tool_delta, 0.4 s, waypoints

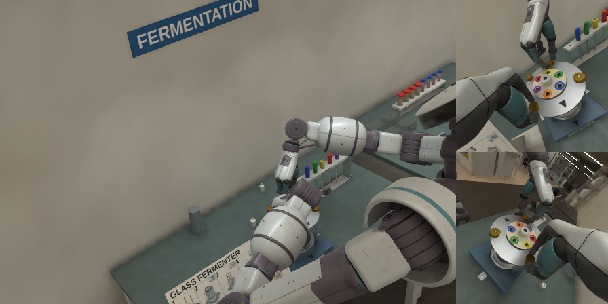R 93 1166 1420, -1 100 -1, -56 -1 -83, 9, tips 22 38 153, 24 79 154, 9 54 83. L 71 1168 1252, -2 100 1, 58 2 -82, 13, tips 21 -35 153, 23 -81 155, 9 -55 92. Base. Camera 1378, -7 55 83, 99 12 0

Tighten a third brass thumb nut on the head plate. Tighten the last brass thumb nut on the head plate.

R502500502501499571491t504534487i505469488m500501497 L500500499500501571487t503468488i505532487m500501496 B500500500
